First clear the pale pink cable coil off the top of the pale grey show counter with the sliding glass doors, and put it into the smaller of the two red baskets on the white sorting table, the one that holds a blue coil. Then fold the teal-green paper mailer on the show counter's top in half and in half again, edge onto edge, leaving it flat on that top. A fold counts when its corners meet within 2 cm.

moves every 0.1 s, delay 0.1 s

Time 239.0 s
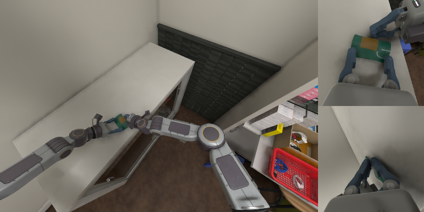C561 R454649312430551550542586471000e549602270 L444650301562557553565500424066e392584223 E494560

R496501496 L503504501
L504504502
L504503502
L504503502
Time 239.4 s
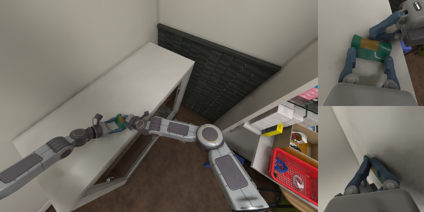C561 R453649312430551550542586471000e548603269 L445650301562557553565500424066e392584224 E494560

L505503502
L505503502
hold
hold
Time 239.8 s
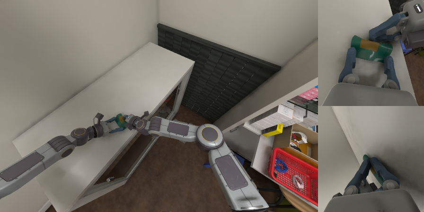C561 R453649312430551550542586471000e548603269 L446649302562557554565500424066e392584225 E494560

hold
L502503500497500503500
L502504500495500506500
L502504500493500508500
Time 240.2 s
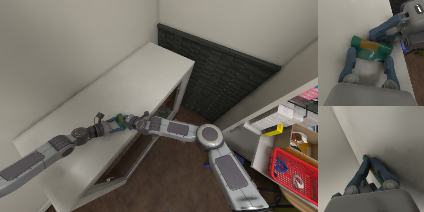C561 R453649312430551550542586471000e548603269 L446650302561559553565500424066e393583225 E494560

L502504500491501509500
L502504500491501510500
L502504500491500510500
L502504500491500510500
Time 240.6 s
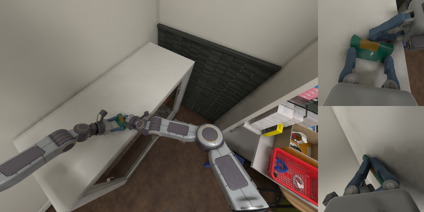C561 R453649312430551550542586471000e548603269 L446650302555570547565500424066e395579228 E494560

L502504500491500510500
L502505500491500510500
L502505500492500509500
hold
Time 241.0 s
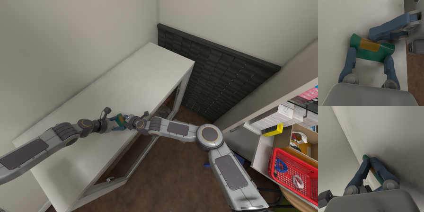C561 R453649312430551550542586471000e548603269 L446650303546580540565500424066e400574233 E494560

L502505500497500503500
hold
hold
hold
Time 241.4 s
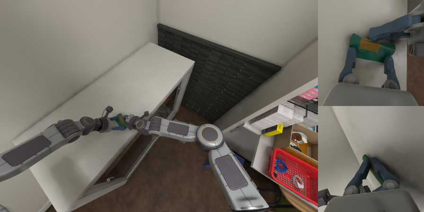C561 R453649312430551550542586471000e548603269 L446650303543583537565500424066e402572235 E494560

R502497501
R503492502500499500500e504498501
R503485503500498500500e505495502 Le499505502
R500481501500497500500
R494483497500495500500
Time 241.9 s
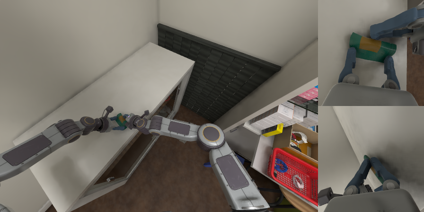C561 R454647312430551549542586471000e549602270 L447650303543583537565500424066e402572235 E494560

R487487493500494500500
R481493489500493500500
R479498487500493500500
R483504489500494500500
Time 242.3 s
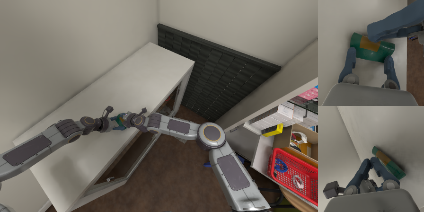C561 R449642310426551544544586475000e546599269 L447650303543583537565500424066e402573235 E494560

R487508491500495500500
R493511495
R497512497
R501512500
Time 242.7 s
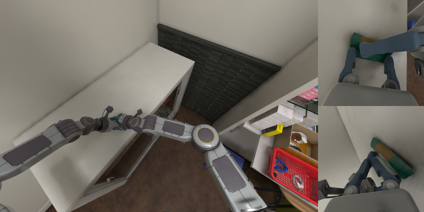C561 R445644307424551540546586477000e543601268 L447650303543583537565500424066e402573235 E494560

R502512500
R503510501
R504508502
R505505503
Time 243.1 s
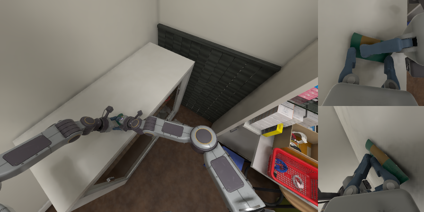C561 R445648307424551540546586477000e542603268 L447650303543582537565500424066e402573235 E494560

R505504504
R505503504
R505504504
R505504503
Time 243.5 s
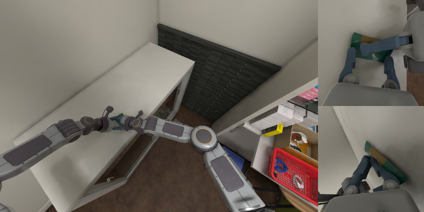C561 R445649308424551540545586477000e543603268 L447650303543582537565500424066e402573235 E494560

hold
R505504502500500499500
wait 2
R503501502
R503499501
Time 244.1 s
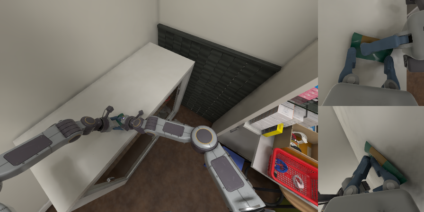C561 R446649308423551539545586477000e543603268 L447650303543582537565500424066e402573235 E494560

R503498502500500499500
R504498503500499500500
R505499505500498500500
R506500505500498500500
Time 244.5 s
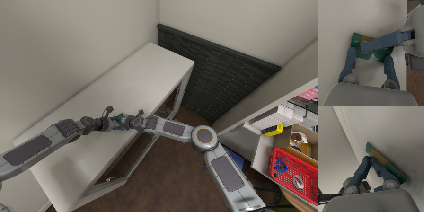C561 R446648309423551539546586477000e543603268 L447650303543582537565500424066e402573235 E494560

R505502504
R505504505500499499500
R505506504
R504506504
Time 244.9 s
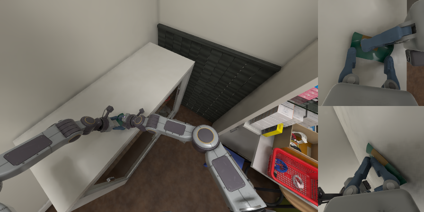C561 R447648310422551536546586478000e544602268 L447650303543582537565500424066e402573235 E494560

R503504504501499499500
R502502505501498499500
R500501508500497499500
R497501510500496499500
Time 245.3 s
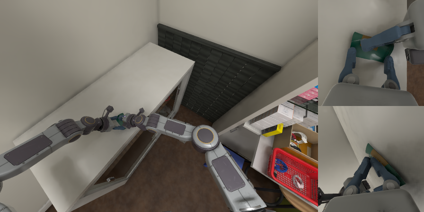C561 R447648310421551535547586479000e544602268 L447650303543582537565500424066e402573235 E494560

R495501512501494500500
R494501511501494500500
R494503509500494500500
R495504507500494499500
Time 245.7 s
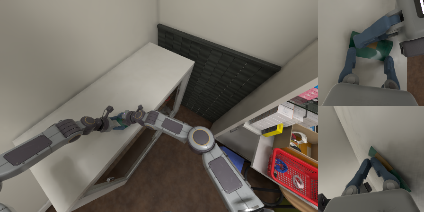C561 R445648313419551529548586483000e540602267 L447650303543582538565500424066e402573235 E494560

R496504505
R498504503
R499503502
hold
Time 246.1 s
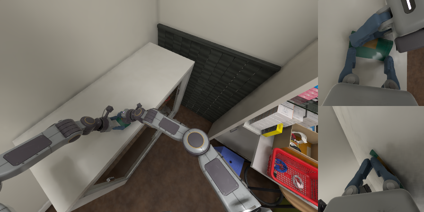C561 R444649315418552525550585485000e536603266 L447650303543582538566500424066e402573235 E494560

hold
hold
L500500497500501499500
L499495496501501498493
L497491496503501496500
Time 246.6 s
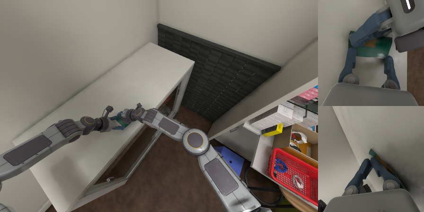C561 R444649315418552526549586485000e535603265 L447650303543582538565500424066e402573235 E494560

L494487497506500493487
L491487496508500490500
L489487495510500488492
L489488495510500488500
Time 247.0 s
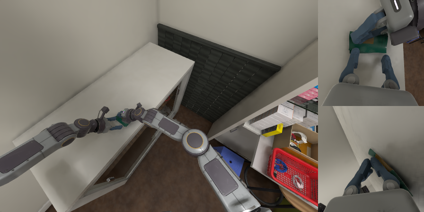C561 R444649315418552526549586485000e535603265 L445647302549576542565500424052e397575230 E494560

L490490496509500490500
L493494497506500493500
R500503500500500500500
hold
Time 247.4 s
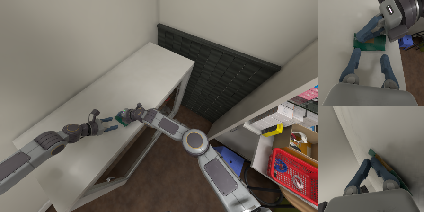C561 R444649315418552526549586485000e535603265 L441643301557565549565500424046e392579222 E494560

hold
R500500499
R500497499
R500494499
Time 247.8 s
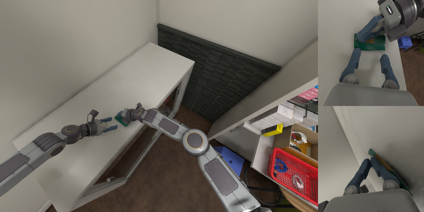C561 R444649315418552526549586485000e535603265 L441643300558564550565500424046e391580221 E494560

R501491499
R505488498500501500500
R509487498500503500500
R512485497500503500500
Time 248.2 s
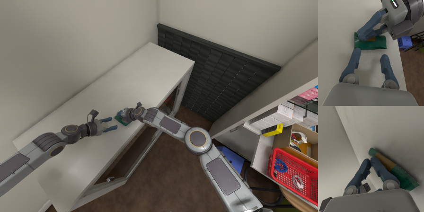C561 R445646315419552526549586485000e537601266 L441643300558564550565500424046e391580221 E494560

R513485496500504500500
R513485496500504500500
R512486496500503500500
R508490497500502500500
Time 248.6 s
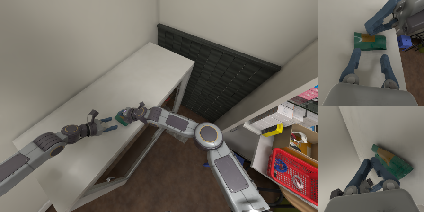C561 R449641313420552530549586482000e544597269 L441643300558564550565500424046e391580221 E494560

R504495499
hold
hold
R509500494e514502502 L500499498501497500503
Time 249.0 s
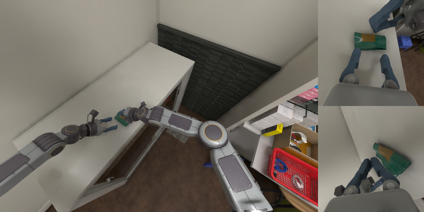C561 R451639313420552531548586482000e548596270 L441643300558564550565500424046e391580221 E494560

R517500488e524502504 L499498495501493499507
R525500483 L499498492501489499500
R526501481500501500500 L498498491501486498505
R526503481500504500500 L498497492502486498500
